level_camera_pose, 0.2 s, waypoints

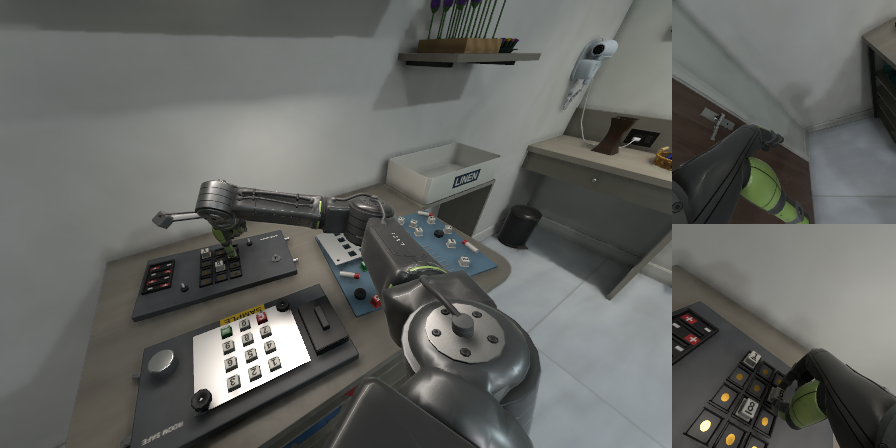R -278 427 492, 0 100 0, -39 0 92, 6, tips 15 32 124, 16 60 125, 6 45 63, -10 43 56, -22 42 51. L -555 250 -236, 0 100 0, 81 0 -58, 96, tips 15 12 123, 21 -106 124, 4 -106 125, -13 -107 122, -28 -104 102. Base. Head -54 35. Camera 476, 0 58 82, 100 0 0
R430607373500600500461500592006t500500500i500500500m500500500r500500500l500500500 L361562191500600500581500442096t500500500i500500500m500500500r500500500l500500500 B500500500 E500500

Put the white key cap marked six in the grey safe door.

R431607373500600500461500592000t501512496i502489496l501499501
